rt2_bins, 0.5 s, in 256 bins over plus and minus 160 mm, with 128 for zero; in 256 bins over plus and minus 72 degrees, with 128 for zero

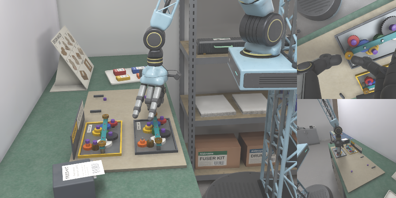R 491 203 76, 1 3 -100, 33 94 3, 21, tips 0 -23 158, 30 122 160, 0 21 160, -30 124 158. Base. Camera 407 1512 639, 8 -92 -37, -100 -7 -3

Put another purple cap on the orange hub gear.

0 152 28 128 128 128 114 219 128 128 128 128 128 128 128 128 128 128 128 128 128 128 128
